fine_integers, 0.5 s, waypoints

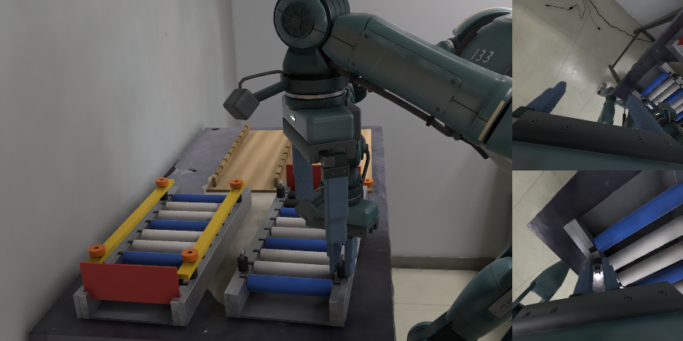R 342 156 69, 0 0 -100, 91 -41 0, 17. L 355 459 310, -1 0 -100, 35 -93 0, 110. Base. Camera 304 1087 590, 17 -92 -35, -98 -16 -6
34246,15648,6879,26391,16983,-62,1747,35500,45855,30980,-30884,-5662,80,11000,0,0,0

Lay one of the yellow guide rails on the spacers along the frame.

34219,15601,7761,26397,16981,-61,2748,35508,45866,30968,-30886,-5663,85,11000,6,9,1
